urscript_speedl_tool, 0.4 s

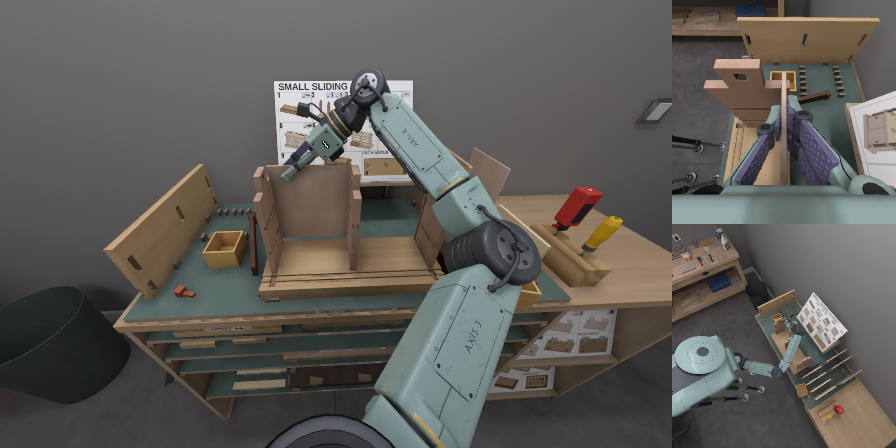R -113 227 499, -75 67 -3, -5 0 100, 5. Base. Camera 509, 0 60 80, 100 0 0

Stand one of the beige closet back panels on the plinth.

speedl(in_tool([-0.044, -0.001, 0.039, 0.00, 0.00, 0.00]), a=5)
rq_move(255)
set_base([0.000, 0.000, 0.000])
